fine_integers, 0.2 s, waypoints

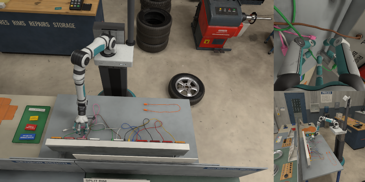R 672 -177 927, 73 -3 -68, 52 -61 59, 47, tips 0 -31 147, 31 -10 146, 19 25 146, -19 25 146, -30 -10 147. Base. Camera 1194 247 2393, -55 1 -84, -4 100 4
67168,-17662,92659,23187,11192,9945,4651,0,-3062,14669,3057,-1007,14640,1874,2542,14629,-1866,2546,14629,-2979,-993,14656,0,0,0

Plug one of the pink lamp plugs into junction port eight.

68258,-17242,92297,22730,11469,10500,2879,0,-2062,14669,2057,-707,14640,1274,1742,14629,-1266,1746,14629,-1979,-693,14656,3,0,-1
